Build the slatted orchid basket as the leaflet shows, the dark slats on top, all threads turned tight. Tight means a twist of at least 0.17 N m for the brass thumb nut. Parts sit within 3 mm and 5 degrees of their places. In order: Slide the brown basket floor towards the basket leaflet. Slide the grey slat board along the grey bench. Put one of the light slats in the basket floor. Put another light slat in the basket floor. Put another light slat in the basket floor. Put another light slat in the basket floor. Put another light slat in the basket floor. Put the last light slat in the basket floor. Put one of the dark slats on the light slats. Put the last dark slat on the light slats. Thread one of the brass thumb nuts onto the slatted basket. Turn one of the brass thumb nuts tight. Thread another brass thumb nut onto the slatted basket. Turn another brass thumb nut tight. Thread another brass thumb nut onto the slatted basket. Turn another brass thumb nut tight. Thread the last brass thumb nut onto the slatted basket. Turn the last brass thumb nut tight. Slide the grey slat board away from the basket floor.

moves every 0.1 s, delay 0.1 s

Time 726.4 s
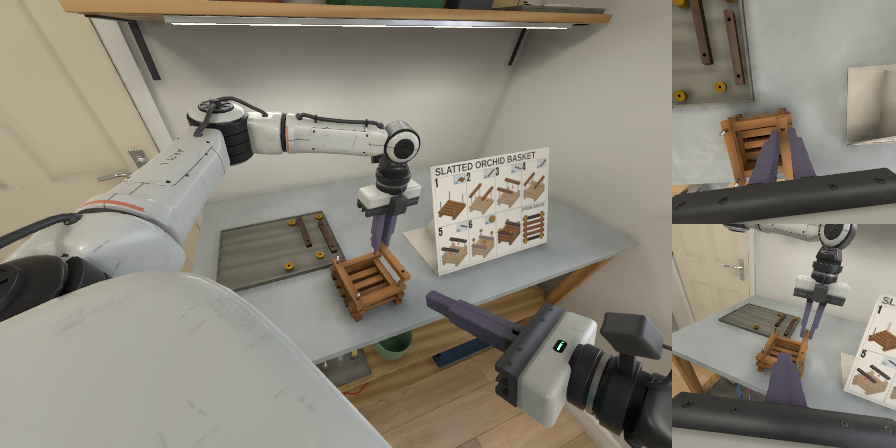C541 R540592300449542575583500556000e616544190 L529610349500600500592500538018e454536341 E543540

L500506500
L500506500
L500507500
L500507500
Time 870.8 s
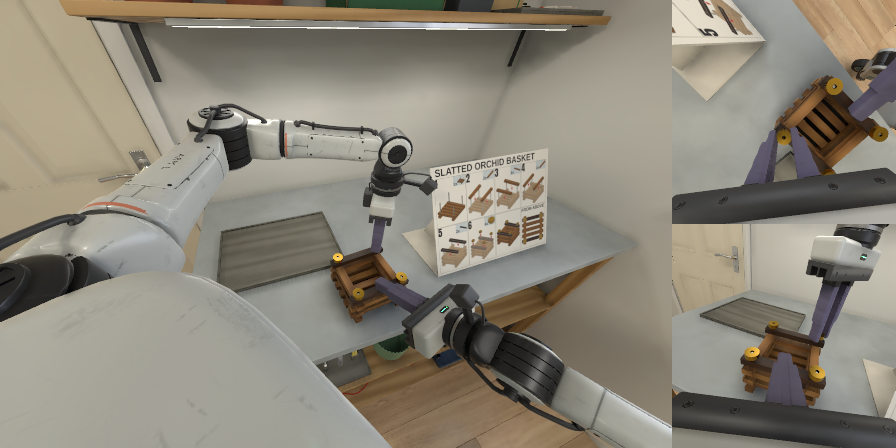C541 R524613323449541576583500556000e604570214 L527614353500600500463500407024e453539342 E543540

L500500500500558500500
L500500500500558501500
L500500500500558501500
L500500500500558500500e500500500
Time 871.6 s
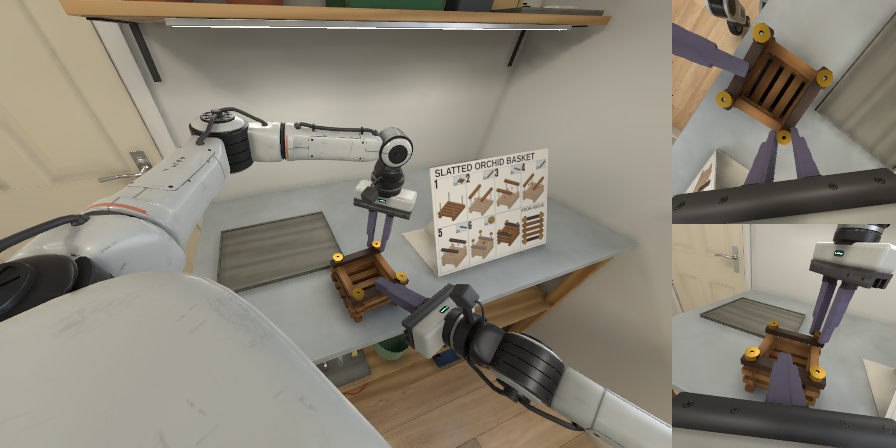C541 R524613323449541576583500556000e604570214 L527614352500600500415500553024e453540342 E543540

L500500500500533500500
L500500500500512500500
hold
hold
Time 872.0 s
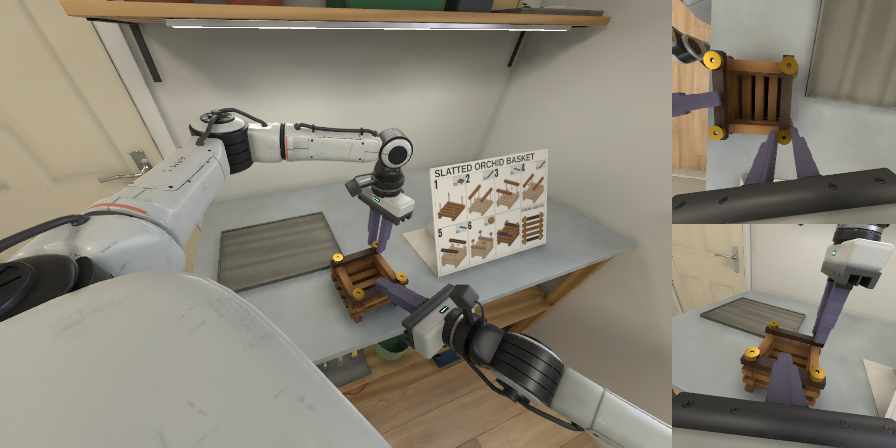C541 R524613323449541576583500556000e604570214 L527614353500600500444500583024e453541342 E543540

L500500500500500500511
hold
hold
hold
L500500501500496500500
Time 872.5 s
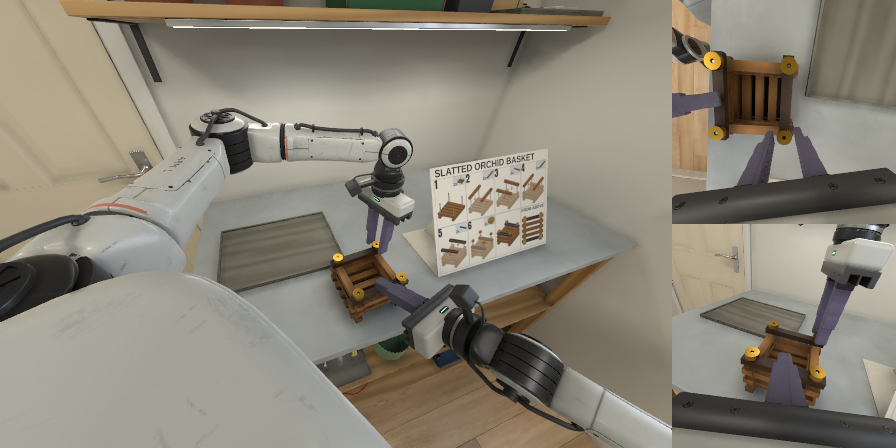C541 R524613323449541576583500556000e604570214 L527614352500600500444500583035e453541342 E543540

L500500501500475500500
L500501501500454500500e501499500
L500501500500444500500
L500500500500442500500e501498500
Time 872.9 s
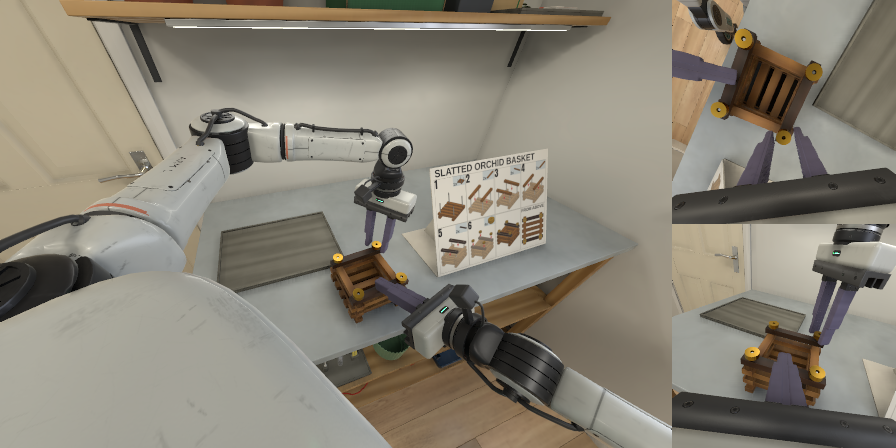C541 R524613323449541576583500556000e604570214 L527614353500600500413500549035e453540342 E543540

L500500500500442500500
L500500500500442500500e501498500
L500501500500442500500
L500500501500443500500e501498500
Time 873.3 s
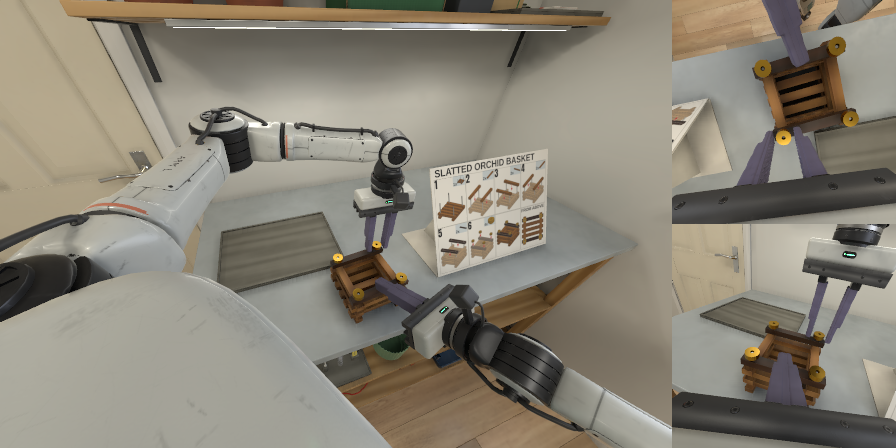C541 R524613323449541576583500556000e604570214 L527614353500600500407500464035e453540342 E543540

L500500500500443500500
L500500500500442500500e502498500
L500501500500442500500
L500500501500442500500e502497500
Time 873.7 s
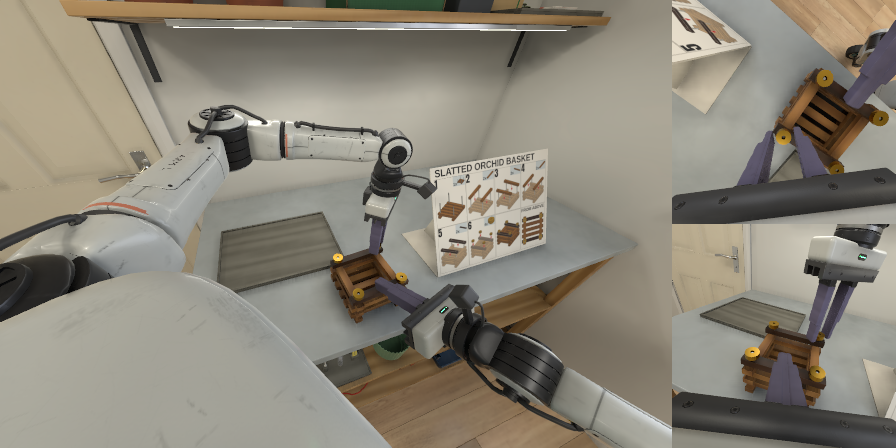C541 R524613323449541576583500556000e604570214 L527614353500600500467500406035e453539342 E543540

L500500501500442500500
L500500500500442500500
L500501500500442500500e501499500
L500501500500442500500
